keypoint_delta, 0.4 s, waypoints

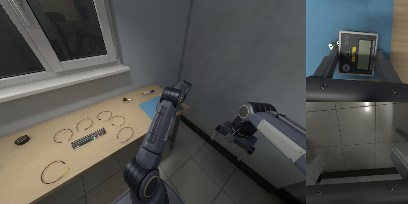R 341 464 240, 0 100 0, -58 0 81, 110. L 200 586 686, -13 96 23, 86 0 52, 59. Camera 619, 0 63 78, 100 0 0

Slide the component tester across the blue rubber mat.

R500500499499501501499500501 L501509475483499477542499535
